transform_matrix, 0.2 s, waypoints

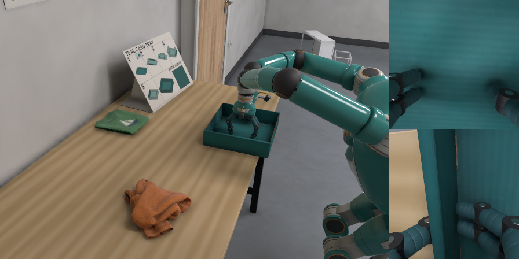R 549 -168 820, -1 -17 -98, 3 98 -17, 4, tips 0 -12 144, 12 9 143, -12 9 144. L 553 -16 819, -1 0 -100, 100 -2 -1, 73, tips 0 46 145, 12 -45 147, -12 -45 147. Base. Camera 383 1286 1548, 24 -84 -48, -96 -29 3
right matrix: -0.999 0.031 -0.010 0.549 0.033 0.985 -0.172 -0.168 0.004 -0.173 -0.985 0.820; gripper: 0.004; thumb: 0.000 -0.012 0.144; index: 0.012 0.009 0.143; middle: -0.012 0.009 0.144
left matrix: 0.022 1.000 -0.008 0.553 1.000 -0.022 -0.004 -0.016 -0.004 -0.008 -1.000 0.819; gripper: 0.073; thumb: 0.000 0.046 0.145; index: 0.012 -0.045 0.147; middle: -0.012 -0.045 0.147
base: 0.000 0.000 0.000

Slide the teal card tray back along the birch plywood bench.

right matrix: -0.999 0.031 -0.015 0.550 0.033 0.990 -0.138 -0.169 0.011 -0.139 -0.990 0.820; gripper: 0.012; thumb: 0.000 -0.017 0.144; index: 0.012 0.014 0.144; middle: -0.012 0.013 0.144
left matrix: 0.026 1.000 -0.002 0.553 1.000 -0.026 -0.001 -0.015 -0.001 -0.002 -1.000 0.814; thumb: 0.000 0.046 0.146; middle: -0.012 -0.043 0.147
